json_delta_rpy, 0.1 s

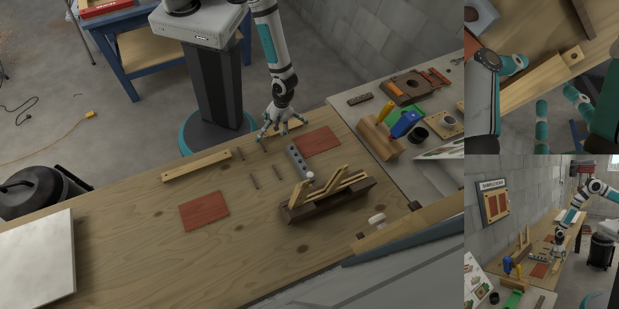R 254 493 49, 0 0 -100, -71 -71 0, 65, tips 0 -41 147, 113 -37 129, 24 32 147, -24 32 147, -113 -37 129. Base. Camera 884 621 906, -44 -26 -86, -40 91 -7

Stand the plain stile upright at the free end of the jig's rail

{"arm": {"position": {"x": -1.1, "y": -0.8, "z": -6.0}}}
